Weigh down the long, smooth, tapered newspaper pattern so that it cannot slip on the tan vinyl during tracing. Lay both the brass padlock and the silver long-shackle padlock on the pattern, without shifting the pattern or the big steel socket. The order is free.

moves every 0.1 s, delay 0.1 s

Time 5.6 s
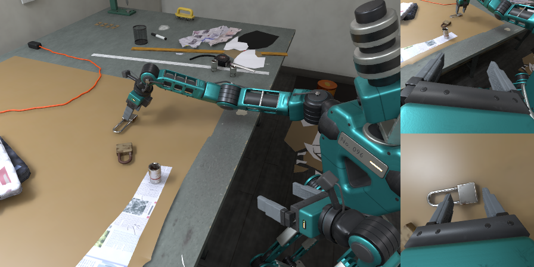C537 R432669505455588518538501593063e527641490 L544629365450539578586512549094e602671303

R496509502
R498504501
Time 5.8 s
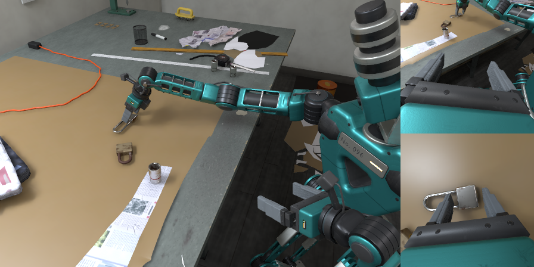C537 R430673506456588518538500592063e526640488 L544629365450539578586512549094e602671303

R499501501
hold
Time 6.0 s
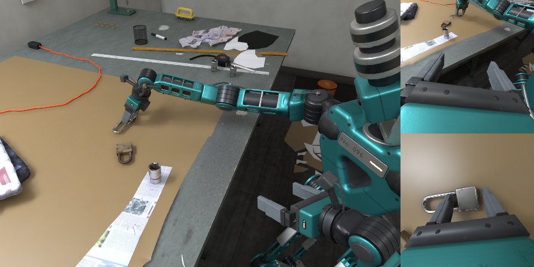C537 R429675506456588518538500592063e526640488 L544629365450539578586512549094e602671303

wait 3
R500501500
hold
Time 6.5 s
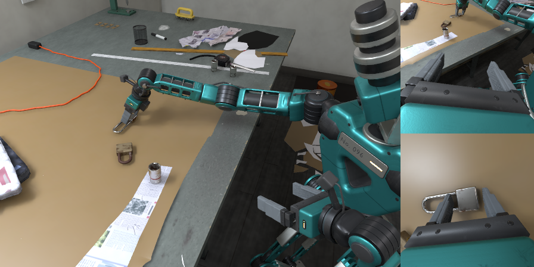C537 R429675506455588518538500592063e526640487 L544629365450539578586512549094e602671303

hold
R500500499
hold
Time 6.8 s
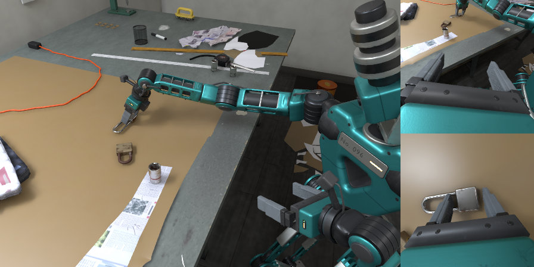C537 R429675506455588518538500592063e526640487 L544629365450539578586512549094e602671303

hold
R500500500500500500468
hold
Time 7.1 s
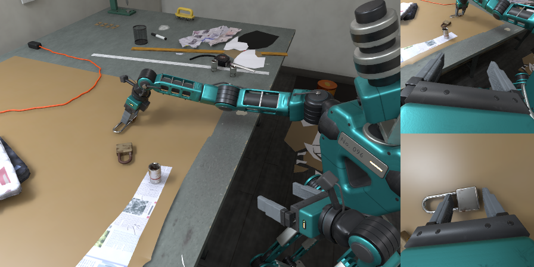C537 R429675506455588518538500592063e526640487 L544629365450539578586512549094e602671303

hold
hold
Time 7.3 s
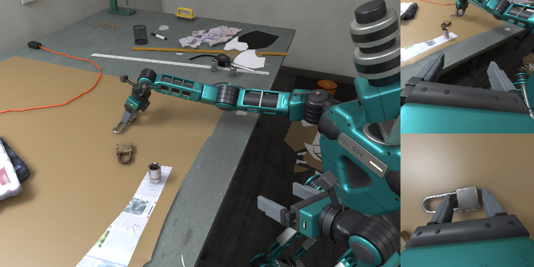C537 R429675506455588518538500592056e526640487 L544629365450539578586512549094e602671303

hold
hold
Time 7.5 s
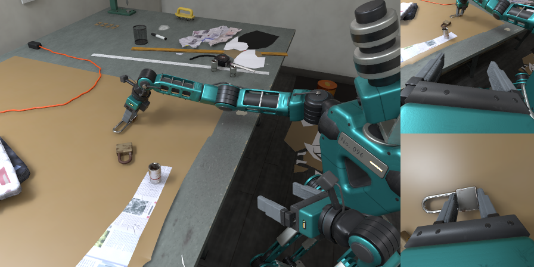C537 R429675506455588518538500592044e526640487 L544629365450539578586512549094e602671303

hold
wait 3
R500489500
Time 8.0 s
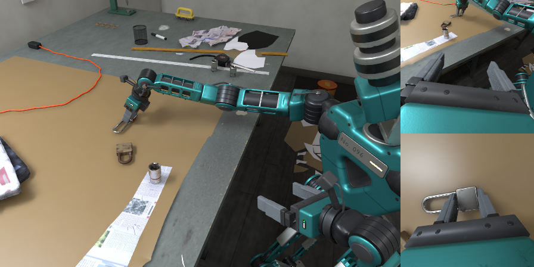C537 R429675506455588518538500592044e526640487 L544629365450539578586512549094e602671303

R500476499
R502461492
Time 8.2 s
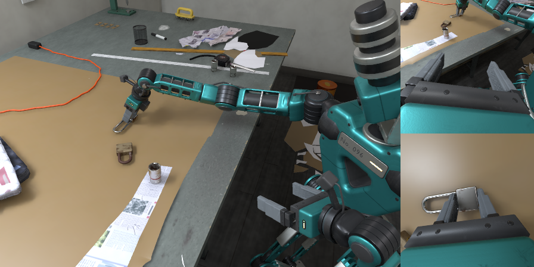C537 R429674506456588518538500592044e526639487 L544629365450539578586512549094e602671303

R504453484e500480501
R506454475e501483501
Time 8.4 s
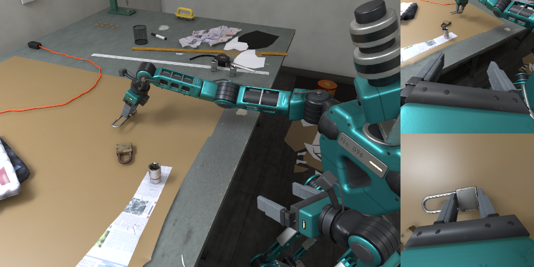C537 R429668506456588518538500592044e525636487 L544629365450539578586512549094e602671303

R509461467
R510469460499499500500
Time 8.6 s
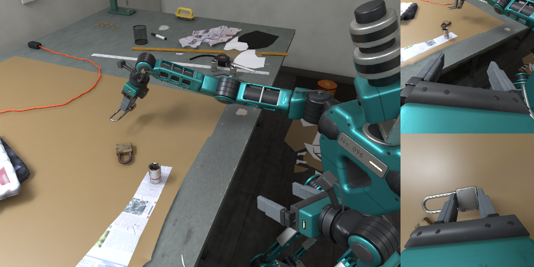C537 R431655500455588518538500592044e525632487 L544629365450539578586512549094e603671303

R511475456
R512480452e497499494
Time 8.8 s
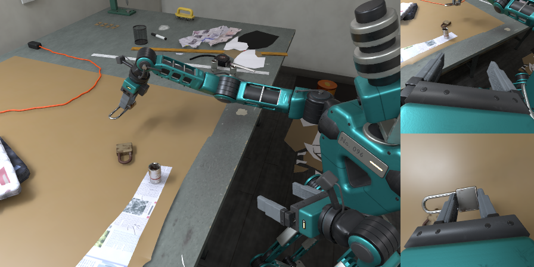C537 R433649491455588518538500593044e525631486 L544629365450539578586512549094e603671303

R512485450e497499491
R512489449500499500500e497496490 Le500500500
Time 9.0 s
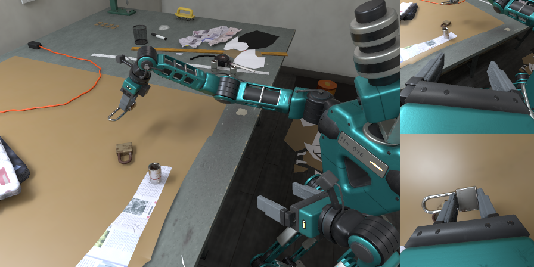C537 R436644481455588518537500593044e524631485 L544629365450539578586512549094e603671303

R513492449e497496489
R513495449e497498486
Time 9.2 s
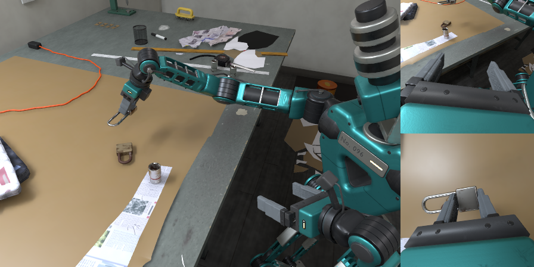C537 R438642470455588518537500593044e523630483 L544629365450539578586512549094e603671303

R513497448e496496483
R513500448e496497481
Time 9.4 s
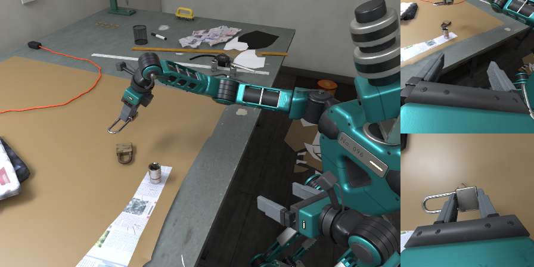C537 R441641461455588518537500593044e522629480 L544629365450539578586512549094e603671303

R512502450500499500500e496499479
R512505450e497497479
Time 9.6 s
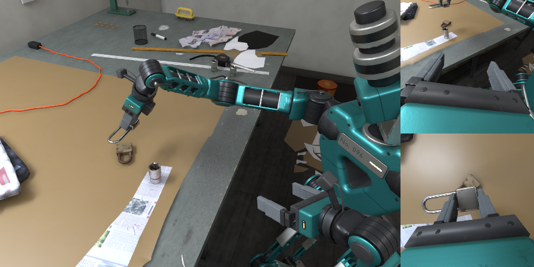C537 R444641447455587518537500593044e521628475 L544629365450539578586512549094e602671303

R513508450e497498477
R513510450e498501475
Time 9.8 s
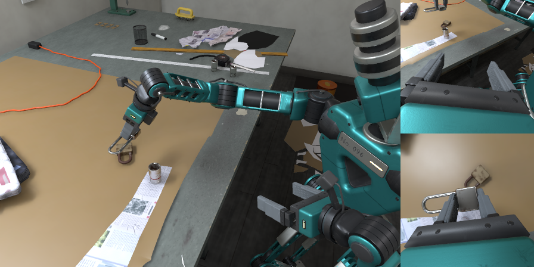C537 R447643436455588517536500593044e520628470 L544629365450539578586512549094e603671303

R512513451
R512516453499499500500
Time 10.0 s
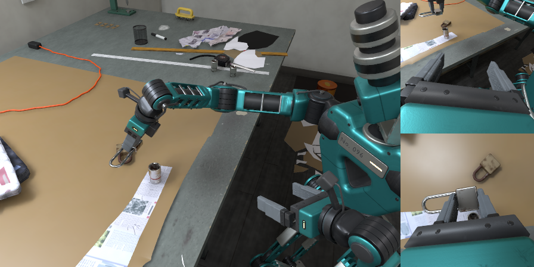C537 R449644428455588517536500593044e520628464 L544629365450539578586512549094e602671303

R512520455
R511526458500499501500
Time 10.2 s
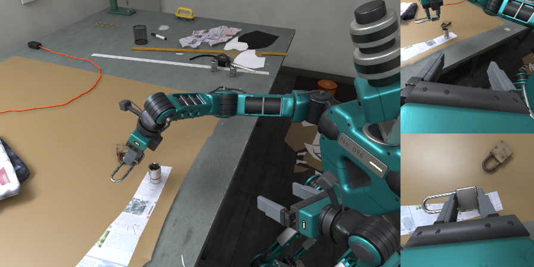C537 R452649414455588517535500594044e520629458 L544629365450539578586512549094e602671303

R509531463
R506533475
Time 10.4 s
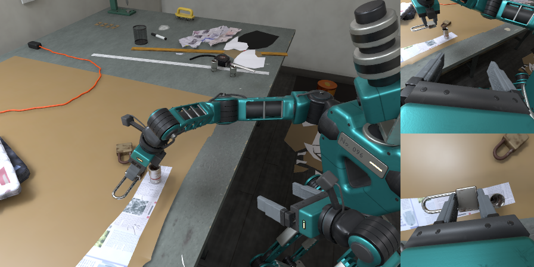C537 R454653407455588517535500594044e520631452 L544629365450539578586512549094e602671303

R504529486
R502517495
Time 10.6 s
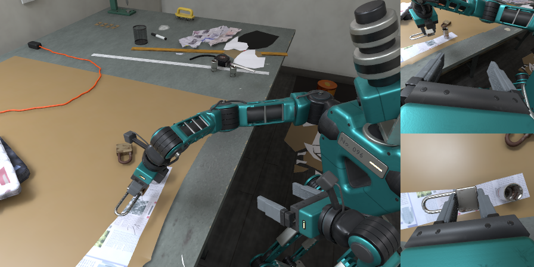C537 R456662399454587517535500594044e520635449 L544629365450539578586512549094e602671303

hold
R500498500
